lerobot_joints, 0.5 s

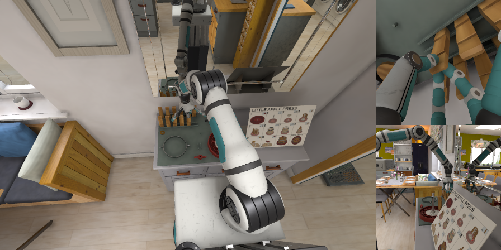R joints -13 66 72 -11 44 23, 682 113 134, 0 -14 -99, 100 -2 0, 8, tips 0 -12 147, 112 -37 129, 7 10 147, -7 10 147, -112 -36 130. Torso joints 929. Base. Camera 14 182 1017, 55 -5 -83, -9 -100 0
{"j1.pos": -13.3, "j2.pos": 65.9, "j3.pos": 72.1, "j4.pos": -11.1, "j5.pos": 44.5, "j6.pos": 22.8, "grip.pos": 5, "thumb_x.pos": 0.0, "thumb_y.pos": -11.8, "thumb_z.pos": 147.0, "index_x.pos": 112.4, "index_y.pos": -36.5, "index_z.pos": 129.4, "middle_x.pos": 7.1, "middle_y.pos": 10.3, "middle_z.pos": 147.0, "ring_x.pos": -6.9, "ring_y.pos": 10.1, "ring_z.pos": 147.2, "little_x.pos": -112.4, "little_y.pos": -36.4, "little_z.pos": 129.6, "t1.pos": 928.9, "forward.pos": 0.0, "left.pos": 0.0, "turn_left.pos": 0.0}

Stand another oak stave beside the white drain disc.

{"j1.pos": -11.8, "j2.pos": 58.9, "j3.pos": 77.7, "j4.pos": -9.8, "j5.pos": 45.4, "j6.pos": 28.6, "grip.pos": 9, "thumb_x.pos": 0.0, "thumb_y.pos": 17.6, "thumb_z.pos": 125.0, "index_x.pos": 100.5, "index_y.pos": -32.7, "index_z.pos": 139.5, "middle_x.pos": -7.3, "middle_y.pos": -10.6, "middle_z.pos": 128.7, "ring_x.pos": 9.3, "ring_y.pos": -12.8, "ring_z.pos": 127.8, "little_x.pos": -100.7, "little_y.pos": -32.5, "little_z.pos": 139.5, "t1.pos": 929.0, "forward.pos": 0.0, "left.pos": 0.1, "turn_left.pos": 0.0}
